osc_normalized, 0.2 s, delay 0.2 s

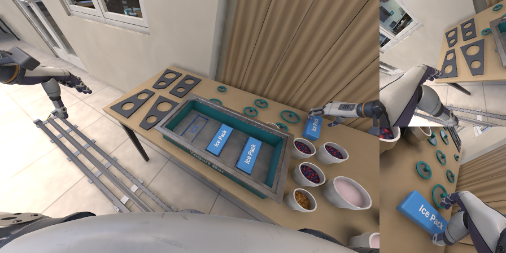R 579 -616 64, 28 -20 -94, 58 82 0, 70, tips 15 4 125, 24 89 125, 6 89 125, -10 40 66, -22 39 59. L 416 384 271, 0 0 -100, -100 0 0, 96, tips 15 12 123, 21 -106 124, 4 -106 125, -13 -107 122, -28 -104 102. Base. Camera 126 5 535, 62 4 -78, 6 -100 0

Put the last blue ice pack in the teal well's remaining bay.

[0.002, -0.001, -0.098, 0.001, 0.000, 0.008, 0.02, 0.000, 0.056, 0.000, 0.000, -0.058, 0.000, 0.000, -0.061, 0.000, 0.000, 0.000, 0.000, 0.000, 0.000, 0.000, 0.000, 0.000, 0.000, 0.000, 0.000, 0.000, -1.00, 0.000, 0.000, 0.000, 0.000, 0.000, 0.000, 0.000, 0.000, 0.000, 0.000, 0.000, 0.000, 0.000, 0.000, 0.000, 0.000, 0.000, 0.000]
